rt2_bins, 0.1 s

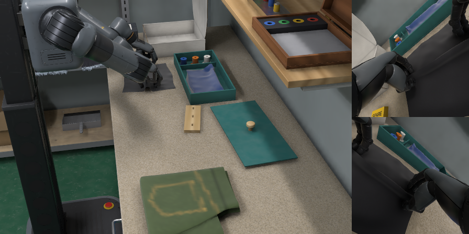R 382 210 817, 2 0 -100, 100 -5 2, 42, tips 17 17 124, 26 74 125, 6 75 125, -13 40 67. L 398 397 815, 2 0 -100, -100 7 -2, 13, tips 18 -36 120, 25 -65 123, 6 -66 122, -13 -40 59. Base. Camera 154 -1647 1805, 15 84 -53, 98 -20 -3

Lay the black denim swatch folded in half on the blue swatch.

0 130 128 128 127 129 128 191 128 128 128 128 128 128 128 127 128 128 128 128 129 128 129 128 128 128 216 128 127 128 128 128 128 128 129 128 128 128 128 128 128 128
